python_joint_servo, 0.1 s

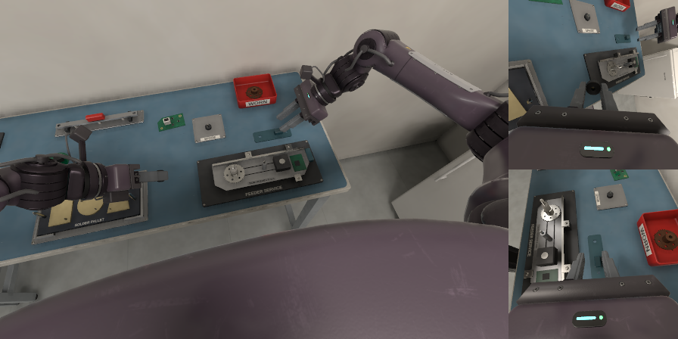R joints 52 54 -58 80 -69 20 -157, 524 -200 65, 5 69 -72, 100 -7 0, 32. L joints 85 82 -107 130 -33 3 117, 401 144 120, 27 -63 -73, -35 -77 54, 27. Torso joints 772. Base. Head -14 62. Camera 118 -15 614, 45 -11 -89, -24 -97 0
right.servo_j([0.901, 0.938, -1.011, 1.391, -1.203, 0.344, -2.747])
right.gripper.move(0.032)
left.servo_j([1.488, 1.429, -1.870, 2.274, -0.580, 0.053, 2.035])
left.gripper.move(0.027)
torso.move(0.772)
base.move(0.000, 0.000, 0.000)
head.move(-0.238, 1.089)

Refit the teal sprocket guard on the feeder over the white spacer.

right.servo_j([0.975, 0.909, -1.107, 1.294, -1.214, 0.398, -2.820])
left.servo_j([1.488, 1.431, -1.870, 2.277, -0.580, 0.053, 2.034])
left.gripper.move(0.000)
